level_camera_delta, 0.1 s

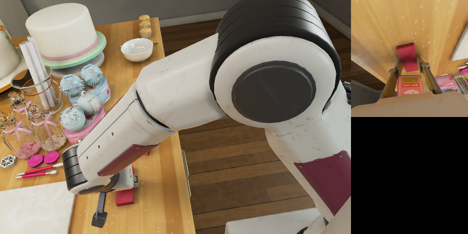R -200 600 361, -5 91 42, -99 0 -12, 45. Camera 624, -7 70 71, 100 10 0

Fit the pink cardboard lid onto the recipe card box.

R500497500500500500490
